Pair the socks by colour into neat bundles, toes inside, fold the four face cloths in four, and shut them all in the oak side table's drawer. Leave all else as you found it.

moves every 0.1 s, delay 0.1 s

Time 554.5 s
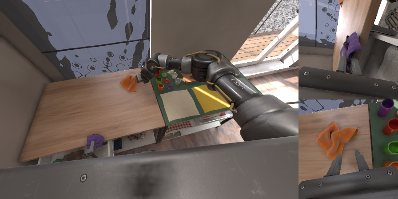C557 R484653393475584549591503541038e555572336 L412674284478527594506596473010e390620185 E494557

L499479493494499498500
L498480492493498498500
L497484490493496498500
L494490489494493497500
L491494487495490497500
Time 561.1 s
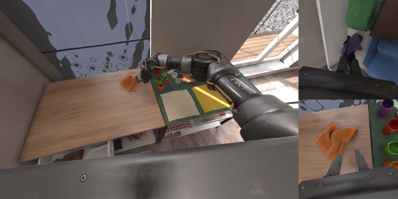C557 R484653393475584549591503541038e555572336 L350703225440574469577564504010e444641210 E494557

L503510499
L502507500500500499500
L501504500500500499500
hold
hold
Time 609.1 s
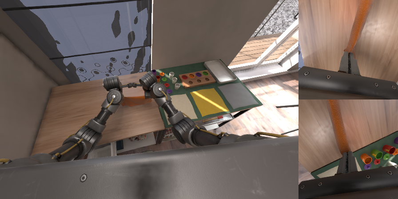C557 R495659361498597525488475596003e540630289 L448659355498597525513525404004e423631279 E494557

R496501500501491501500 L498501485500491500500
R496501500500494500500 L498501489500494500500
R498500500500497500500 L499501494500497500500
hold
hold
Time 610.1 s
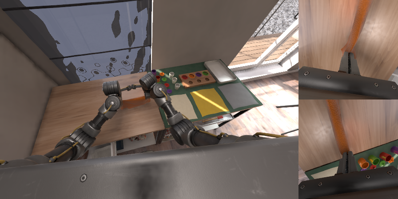C557 R494659361494597525479475594003e539630288 L448660351495597525521525406004e418631277 E494557

hold
hold
hold
hold
hold
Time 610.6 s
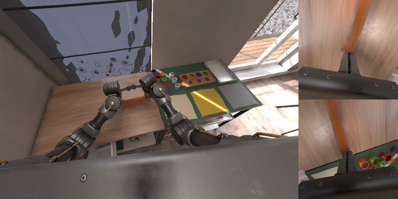C557 R494659361494597525479475594003e539630288 L448660351495597525521526406004e418631277 E494557

hold
hold
hold
hold
hold
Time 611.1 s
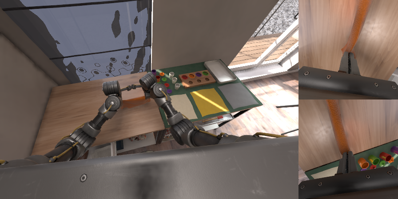C557 R494659361494597525479475594003e539630288 L448660351495597525521526406004e418631277 E494557

hold
hold
hold
hold
hold
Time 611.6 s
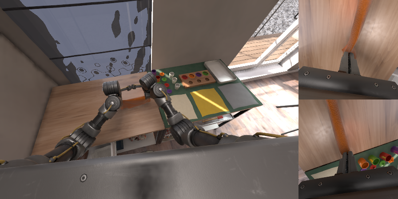C557 R494659361494597525479475594003e539630288 L448660351495597525521526406004e418631277 E494557

hold
hold
hold
hold
hold
hold
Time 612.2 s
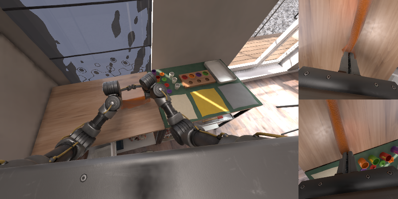C557 R494659361494597525479475594003e539630288 L448660351495597525521526406004e418631277 E494557

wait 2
R500503498 L500502498500499501500
R501507495501499500500 L501505495501499501500
R502511492502499500500 L502509491502500501500
R503513489503500500500 L503513488502500501500
R504515484503500501500 L504515484503499501500
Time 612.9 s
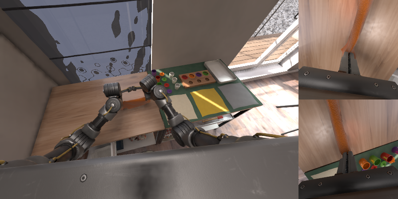C557 R494662359494596526478473594003e542632285 L448663348494596527522527406004e416633273 E494557

R505516481504499501500 L505515481504499501500
R506516479504499501500 L505514478504500501500e486504484
R506515477504500501500 L505514476504500501500e483502485
R506513476504500501500 L505513476504500501500e483501486
R506513476505500501500 L506514476504500501500e483500487
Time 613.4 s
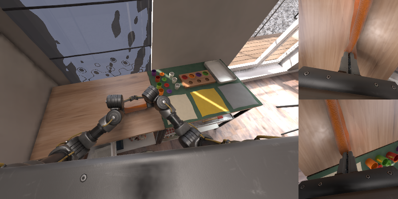C557 R497670349493594533478466592003e554638276 L451670338492594533522534409004e409635265 E494557

R506515477504500501500 L505515477504500501500e484499489
R505516478504500501500 L505515478504500501500
R505516478504500501500 L506515479504500501500
R505516478504500501500 L506516479504500501500
R505516479504500501500 L505516479504500501500
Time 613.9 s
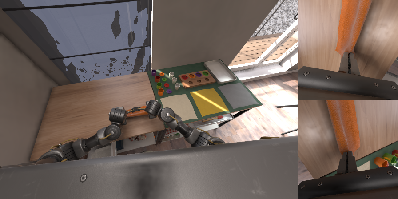C557 R499678337492591540479459589003e570639274 L454678326490591540521541411004e400633263 E494557

R505516478504500501500 L506516478504500500500
R505516478504499502500 L505515478504500500500
R505516478503499502500e523490515 L506515478503500501500
R505514481503500501500e516489517 L504513481503501501500
R504512483e510489519 L504511483502500501500
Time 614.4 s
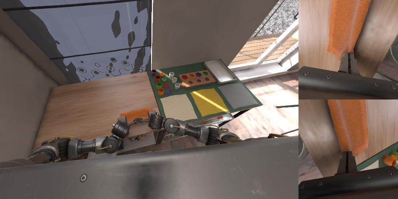C557 R502686326489588546480452586003e583633282 L456686315489588546520548415003e395627272 E494557

R503508488502500500500e506490518 L503508486501500500500
R502505492e503493511 L502506491501500500500
R501503495501500500500e501497505
Re501499502
hold
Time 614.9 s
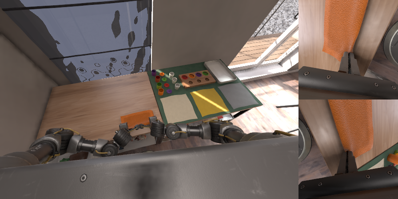C557 R503690321489587549480450584003e585630287 L457689311489587548520550416003e396625277 E494557

R500499501
hold
hold
R500499500500500500510 L500499500500500501510
R500499500500500500521 L500499500500500501521
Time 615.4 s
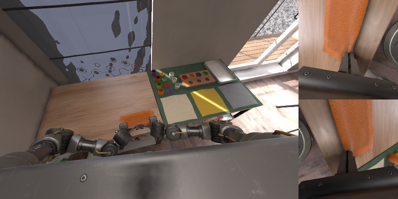C557 R503689321489587549480450584009e585630287 L457689310488587548520550416003e396624277 E494557

R500499500 L500499500
L500499500
R500499500
hold
hold
hold
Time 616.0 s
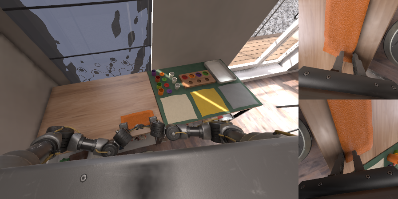C557 R503689321489587549480450584024e585630287 L457689311488587548520550416024e396624278 E494557

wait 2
R500496497498500500500 L501496497498500499500
R500492494496500500500 L501492493496500498500
R501487490492500499500 L502487490493501498500
R502482490490500498503 L502482490491501497503
R503478494490501498500 L501478495490500497500
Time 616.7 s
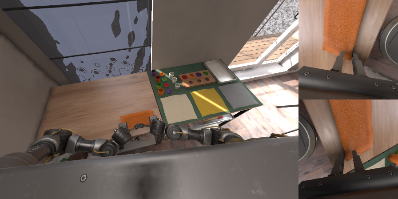C557 R503684318490591540479459589024e582637272 L458684307491591540520541411026e394625273 E494557

R500476502492501498506 L499476501492500498504
R498475511493500498500 L498475511493500498500e502499504
R496475519494500498503 L496475518494500499503e505498508
R495476524494500498500 L495477523494500499500e508499508
R494478526495500498500 L494479525495500499500
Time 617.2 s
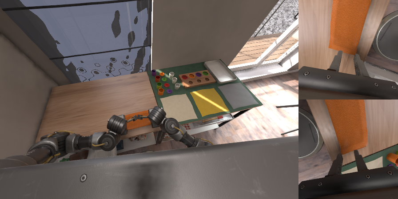C557 R502672324493596527478472593033e564642262 L456671313494596528521529407033e395626273 E494557

R494483522497500499500 L495484523496500499500
R496488517498501499500 L496489517
R498494509 L498495509499500500500e504502501
L499498503e502502498
hold
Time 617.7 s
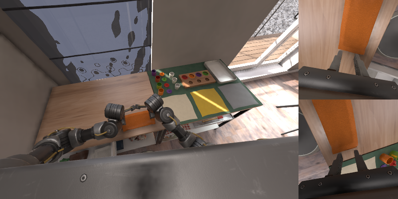C557 R501666331494597523479476595033e556641267 L455666320495597524522524405033e398626275 E494557

hold
hold
hold
hold
R500495500e499496499 L500495500e500496500
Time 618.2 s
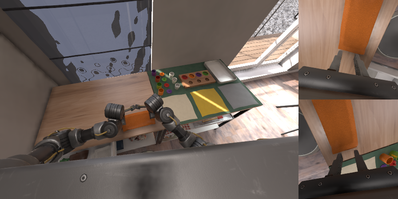C557 R501667331495597524479476595033e556641267 L455666320495597524522524405033e398626275 E494557

R500488500e499489499 L500488500e500488500
R500480500e499481500 L500480500e500480501
R500475500e499478501 L500474500e499476502
R500473500e499477501 L501473500e499476503
R500474500e499478501 L501474500e499476502
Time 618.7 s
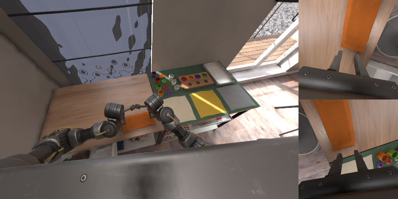C557 R501665331494597524479475595033e555641268 L455665320495597524522525406033e398626276 E494557

R500478499e500478500 L500478499e500478500
R500478500e500478500 L500478499e500478500
R500479500e500478500 L500479500e500479499
R500481500e501479499 L500481500e501480498
R500486500e502480498 L500487500e503483496
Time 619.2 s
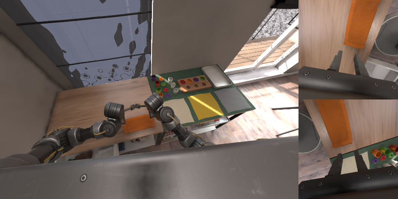C557 R500665331494597524479476595033e555641268 L455665320495597524522525406033e398626276 E494557

Re502489498 Le502491497
hold
L500500500
R500499500
hold
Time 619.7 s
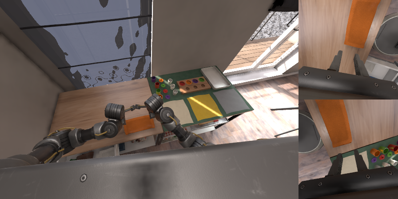C557 R501666331495597524479476595033e556641267 L455666320495597524522524406033e398626275 E494557

L500499500500500500503
R501500500 L501500500500501500500
R503500500 L502502501499503501504
R506500500500501500500 L504505501499507501500
R509499501500502501500 L505508502498510501503
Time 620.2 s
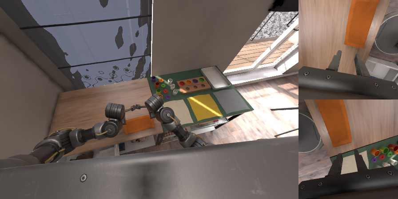C557 R502667331495597524479476595033e556641267 L456667321495597523517524404037e400627274 E494557

R512499501500503501500 L507510502497513502500
R513499500500503501500 L509511503497516502503
R514500500500503501500 L509512503497517502500
R514500500499503501500 L509513503497517502503e521513484
R514500501499503500500 L509513503497517503500e522513484
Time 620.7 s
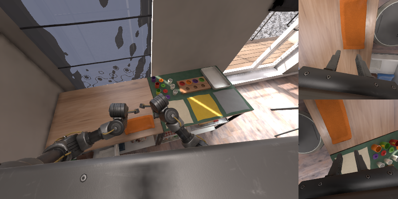C557 R508666331494597523484476596033e559642263 L460673322498598519490519402046e409633269 E494557

R514500501500504500500 L508513502497518503504e521511487
R515500500500504501500 L508513502497518502500e520508490
R515500500500503501500 L508513502497517502503
R515500501500503501500 L509513502497517502500
R514500501500503500500 L508514502497518503503
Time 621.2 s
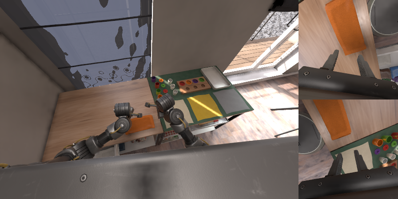C557 R516666331494597524490476597033e562642260 L464680323499599513459512409053e420638263 E494557

R514500500500503500500 L507514502497518503500
R514500500500504501500 L507514502497517502503
R515500501500504501500 L508513501497517502500
R514499501500503501500 L508513501497517501500
R514500501499503500500 L508512501498518501500
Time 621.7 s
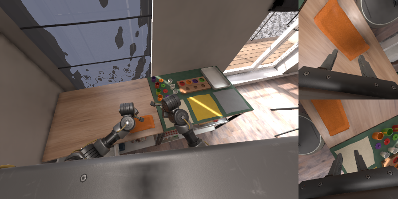C557 R523666332494597524497476597033e564643257 L468687324498600508433505426059e430640259 E494557

R514500500499503500500 L509511502498518500505
R514500500500503501500 L509511502498518500500
R514500500500503501500 L509512501498517500500
R514500501500504501500 L508512501498517501503
R515500501500504500500 L507513501498517501505
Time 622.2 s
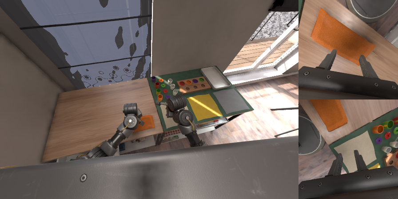C557 R530666332494597523503477597033e564643254 L472693325500600504413502450067e439640257 E494557

R514500501500503500500 L506515501498518500500
R514500501500503501500 L505518500498518500500e511501493
R513500500500503501500 L503520499498514500500e507501494
R511499500500503500500 L501521499499509500500e505500496
R508499500500502500500 L500520500e505500498
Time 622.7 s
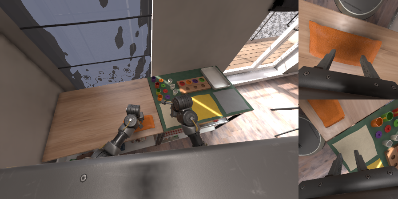C557 R537666332494597524508477597033e565643252 L474703325500600500403500475069e444640255 E494557

R506500500 L500517500e503500499
R504501500500501500500 L500511500500500500500
hold
hold
hold
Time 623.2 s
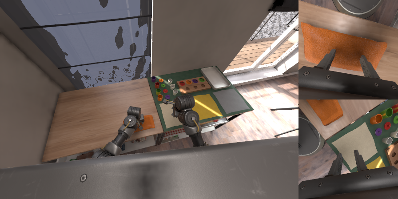C557 R539667332495597524510477597033e566643252 L474708325500600500403500476069e445640255 E494557

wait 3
L499500500
hold
L499500501
hold
hold
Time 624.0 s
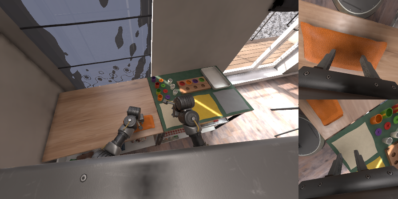C557 R539667332495597524510477597033e566643252 L474708325500600500403500476069e445640255 E494557

hold
L500506499
L501512499
L501515499500501499500e499500502
L501514500e497500503
L500510500
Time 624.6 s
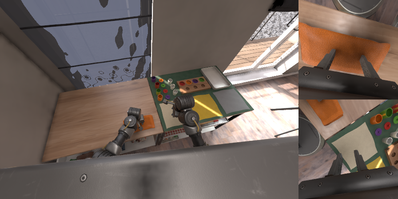C557 R539667332494597524510477597033e565643252 L474712325500600500403500477069e445640255 E494557

L500504500500500500500
hold
hold
L500501500
L500503500
hold
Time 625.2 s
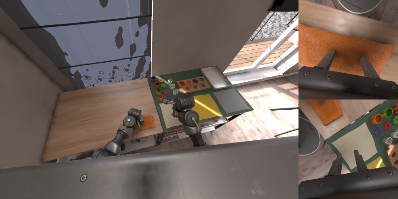C557 R539667332495597524510477597033e566643252 L474715325500600500403500477069e445640256 E494557

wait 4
L500502500
hold
hold
hold
L500501500500500500495
hold
hold
hold
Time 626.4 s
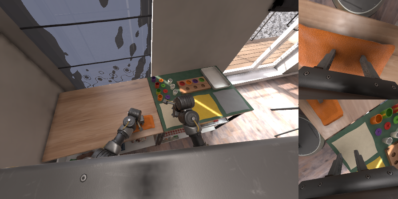C557 R539667332495597524510477597033e566643252 L474715325500600500403500477065e445640256 E494557

hold
hold
L500501500500500500495
hold
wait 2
L500502499500500500495
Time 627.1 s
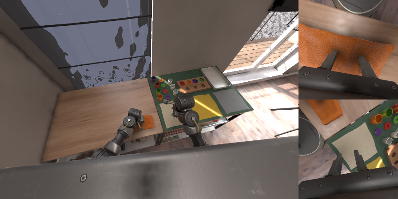C557 R539667332495597524510477597033e566643252 L474715325500600500403500477060e445640256 E494557

hold
hold
hold
L500501499500500500494
hold
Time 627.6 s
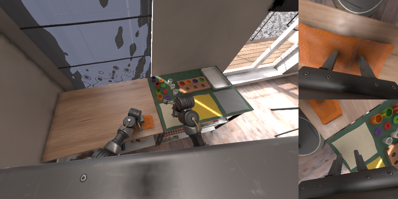C557 R539667332495597524510477597033e566643252 L475715325500600501403500477050e445640256 E494557

hold
L499502500
L499502500499500500496
hold
hold
hold
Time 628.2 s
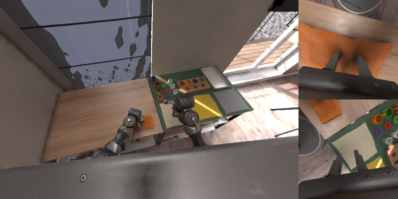C557 R539667332495597524510477597033e566643252 L474715325500600500403500477046e445640256 E494557

L500501499500500500494
hold
hold
hold
L500502500500500500495
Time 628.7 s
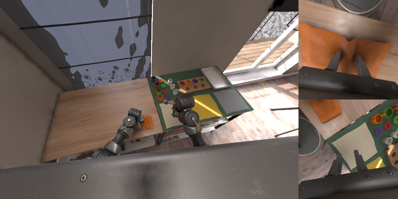C557 R539667332495597524510477597033e566643252 L474715325500600500403500477041e445640256 E494557

hold
hold
hold
L500502499500500500495
hold
hold
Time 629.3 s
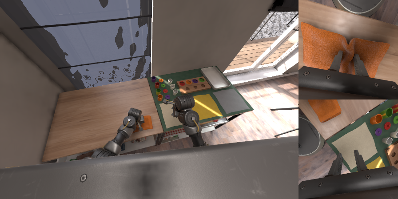C557 R539667332495597524510477597033e566643252 L474715325500600500403500477032e445640256 E494557

hold
L499502499500500500495
hold
hold
hold
L500502500499500500494
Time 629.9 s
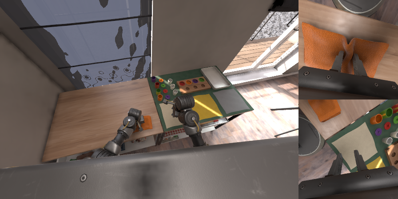C557 R539667332495597524510477597033e566643252 L474715325500600501403500477027e445640256 E494557

hold
hold
hold
L500501500500500500495
hold
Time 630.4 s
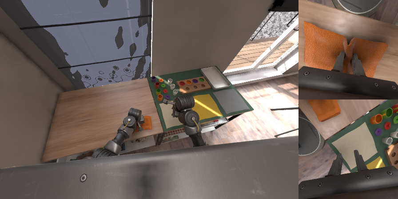C557 R539667332495597524510477597033e566643252 L474715325500600500403500477019e445640256 E494557

hold
hold
L499502499500500500491
L499502499500500500491
L500502500500500500494
L500502500500500500494
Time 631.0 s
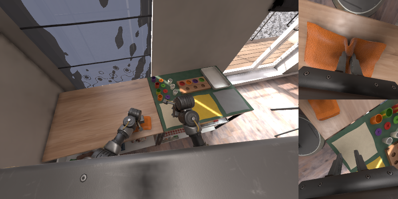C557 R539667332495597524510477597033e566643252 L474715325500600500403500477011e445640256 E494557

L500502500500500500495
L500502499500500500495
L500502499500500500495
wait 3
Le493500503
Le488500506
L499502500e487499508
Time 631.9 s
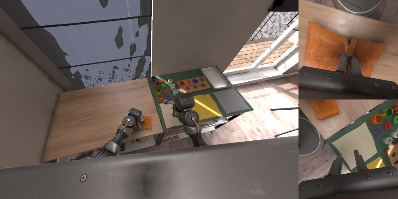C557 R539667332494597524510477597033e565643252 L474715325500600500403500477010e442640257 E494557

Le489499509
Le489498511
Le488497513
Le489495515
Le489494517
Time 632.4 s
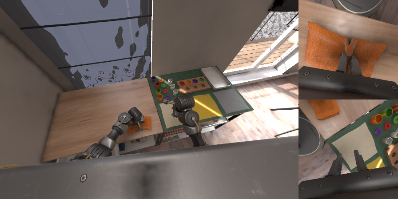C557 R539666332494597524510477597033e566643252 L475715325500600500403500477010e437639263 E494557

Le489493519
Le488492521
Le488491523
Le489489524
Le489488525
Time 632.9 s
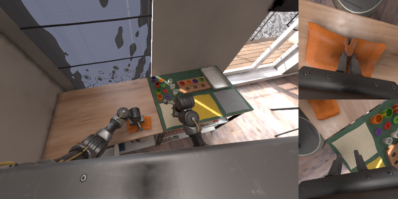C557 R539666332495597524510477597033e566643252 L475715325500600501403500477010e431635273 E494557

Le490486525
Le491485526
Le492484526
Le493484524
L499499500e495487518
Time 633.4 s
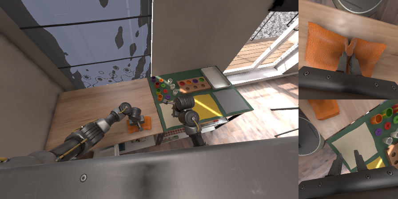C557 R539666332495597524510477597033e566643252 L475715325500600500403500477010e427627285 E494557

L499495500
L499489500
L499482500
L500476500
L500472500
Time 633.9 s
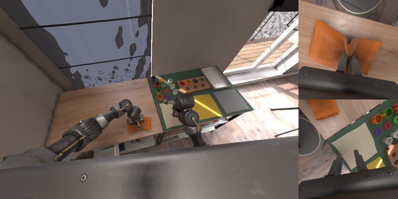C557 R539666332495597524510477597033e566643252 L474708325500600500403500477010e425625288 E494557

L500470501e498492510
L501469501500499500500e493480524
L500467500e485463539
L497465497499500500500e481453544
L492469494e482458535
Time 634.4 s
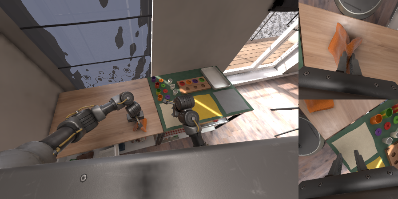C557 R539667332495597524510477597033e566643251 L474692325501600502403501476010e419613301 E494557

L491477492498500500500e486470523
L489486490e486480513
L486492488e484486507
L482496485e481487504
L479498482e477484504
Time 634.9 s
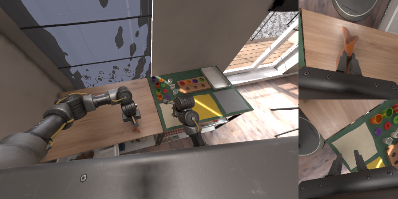C557 R539666332494597524510477597033e565643252 L468684320500600500403501476010e410602308 E494557

L476498480e475482504
L473498478e474481503
L472499476e474481501
L471499475e476479501
L472499476e476485497
